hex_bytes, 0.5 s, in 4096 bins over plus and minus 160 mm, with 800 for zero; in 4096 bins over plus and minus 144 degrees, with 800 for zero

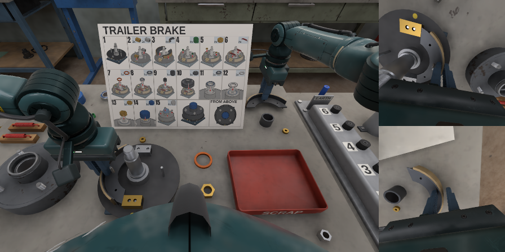R 270 421 531, 0 100 -1, -1 1 100, 22. L -195 375 202, 0 100 0, -100 0 -1, 7. Base. Camera 452, 0 75 66, 100 0 0

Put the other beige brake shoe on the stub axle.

7FF8037ED800800800FF98008007F1800800800CD7800800800
